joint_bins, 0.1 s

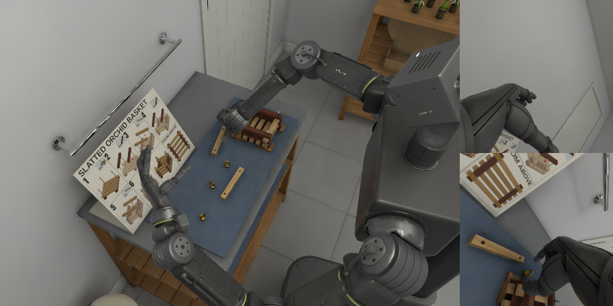R joints 85 38 -127 79 45 -66 88, 576 -353 110, -17 -36 -92, 89 -46 1, 24, tips 13 14 105, 13 64 105, 6 37 62, -8 34 56, -18 33 50. L joints 33 23 -6 100 104 -45 29, 567 116 510, -7 -99 15, -95 2 -30, 81, tips 13 10 103, 18 -89 104, 3 -89 105, -11 -90 102, -24 -88 86. Torso joints 804. Base. Camera 280 551 1195, 19 -57 -80, -95 -30 0

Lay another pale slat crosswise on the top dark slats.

122 128 132 124 115 139 115 75 128 128 128 128 128 128 128 128 128 128 128 128 128 128 128 128 128 128 128 128 128 128 255 128 128 128 128 128 128 128 128 128 128 128 128 128 128 128 128 128 128 128
